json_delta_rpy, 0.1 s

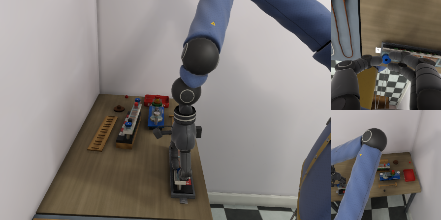R 494 123 90, -5 -3 -100, 57 -82 0, 12, tips 0 -19 159, 15 16 160, -15 15 160. Base. Camera 265 726 611, 40 -80 -45, -87 -48 8

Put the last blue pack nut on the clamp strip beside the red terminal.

{"arm": {"rotation": {"roll": 0.0, "pitch": 0.0, "yaw": -4.5}, "grip": 0.00}}
